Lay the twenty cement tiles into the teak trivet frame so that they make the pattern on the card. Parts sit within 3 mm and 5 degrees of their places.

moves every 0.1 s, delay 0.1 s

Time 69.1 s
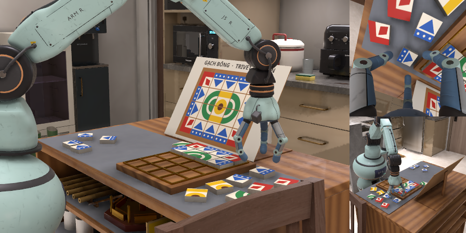C512 R556587540503600500432502573072t500456647i538522647m462522647e481475528

R506513499500498502500
R502508500
hold
hold
R500500500
hold
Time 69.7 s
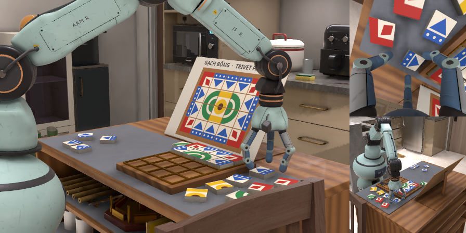C512 R559592540500600500430500572072t500456647i538522647m462522647e486483528

hold
R499509500500501500500t500510500i492495500m508495500
R499517500t500512500i489494500m510494500
R499514500500501500500t500512500i489494500m510494500
Rt500502500i498499500m502499500
Rt500503498i495497498m505497498
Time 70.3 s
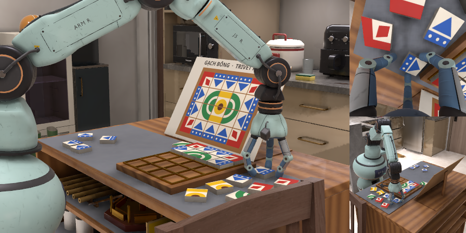C512 R558597540500600500431500573053t500466647i531517647m469518647e488485528

Rt500504498i492496497m508496497
R500494500t500505498
R500487500500502500500t500505499i491496498m509496498
R497482502500509500500i491497498
R493482504501517500500
